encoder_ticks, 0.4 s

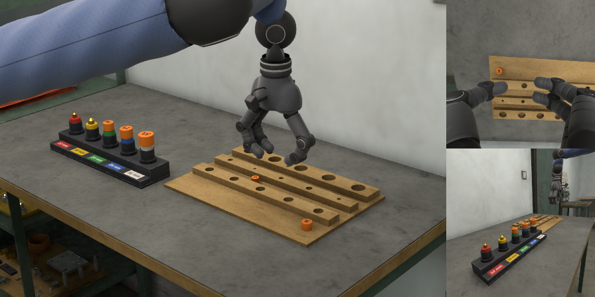R joints 128 58 -127 110 -79 17 41, 693 -444 146, 0 2 -100, -11 99 2, 45, tips 0 -35 162, 15 33 160, -15 32 160. Torso joints 623. Camera -223 -1445 751, 57 72 -39, 78 -63 -4
3507,2704,603,3297,1145,2243,2514,45,0,-35,162,15,33,160,-15,32,160,623

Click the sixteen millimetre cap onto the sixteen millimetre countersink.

3472,2740,572,3244,1166,2195,2430,35,0,-28,158,15,25,158,-15,25,158,624
